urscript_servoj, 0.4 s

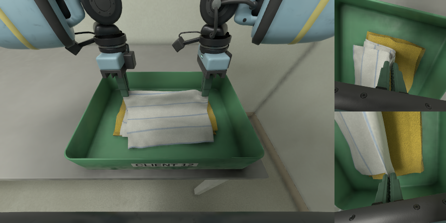R joints 146 25 -103 90 -65 93 -28, 519 -117 105, -15 -5 -99, 99 1 -15, 4. L joints 142 29 -96 92 113 -95 -27, 517 128 107, -15 -1 -99, 99 1 -15, 5. Torso joints 276. Base. Head 0 52. Camera 228 0 370, 62 0 -78, 0 -100 0
servoj([2.5492, 0.4351, -1.7896, 1.5683, -1.1326, 1.6272, -0.4956]) # right
rq_move(247) # right
servoj([2.4752, 0.5062, -1.6802, 1.5999, 1.9660, -1.6629, -0.4682]) # left
rq_move(243) # left
set_torso([0.276])
set_base([0.000, 0.000, 0.0000])
set_head([-0.0006, 0.8996])

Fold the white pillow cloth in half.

servoj([2.6060, 0.4637, -1.7385, 1.6329, -1.0189, 1.7123, -0.4351]) # right
rq_move(249) # right
servoj([2.5362, 0.5262, -1.6420, 1.6597, 2.0927, -1.7383, -0.4027]) # left
rq_move(245) # left
set_torso([0.278])
set_base([0.000, 0.000, -0.0003])
